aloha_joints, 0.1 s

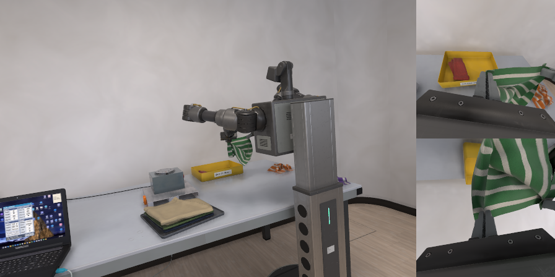R joints 116 10 -123 127 -58 -59 4, 573 -56 311, 85 29 -44, -33 94 -3, 3. L joints 103 31 -106 132 -59 -60 -20, 574 121 312, 85 -28 -45, -33 -94 -3, 3. Torso joints 762. Base. Camera -990 899 545, 92 -37 -12, -38 -92 -11
[1.797, 0.541, -1.854, 2.302, -1.035, -1.052, -0.348, 0.03, 2.025, 0.170, -2.147, 2.224, -1.016, -1.026, 0.075, 0.02, 0.762, 0.000, 0.000, 0.000]

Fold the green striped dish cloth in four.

[1.799, 0.563, -1.838, 2.311, -1.023, -1.012, -0.552, 0.00, 2.030, 0.200, -2.139, 2.236, -0.970, -1.003, -0.161, 0.04, 0.763, 0.000, 0.000, 0.000]
